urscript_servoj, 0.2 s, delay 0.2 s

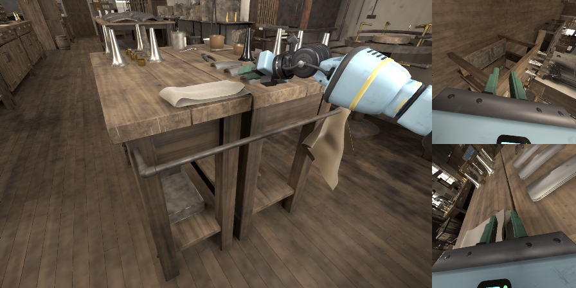R joints 134 60 -80 73 -94 31 32, 797 -448 907, 92 19 -33, 1 -88 -48, 30. L joints 137 63 -59 106 -99 74 114, 631 316 995, 77 -27 -57, 54 -19 82, 24. Torso joints 169. Camera 268 -43 1078, 73 -41 -55, -49 -87 0
servoj([2.3320, 1.0433, -1.4013, 1.2666, -1.6413, 0.5417, 0.5645]) # right
rq_move(185) # right
servoj([2.3984, 1.1079, -1.0285, 1.8460, -1.7279, 1.2918, 1.9860]) # left
rq_move(200) # left
set_torso([0.169])

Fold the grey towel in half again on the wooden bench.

servoj([2.4608, 0.9962, -1.4378, 1.2682, -1.7405, 0.7740, 0.3304]) # right
rq_move(162) # right
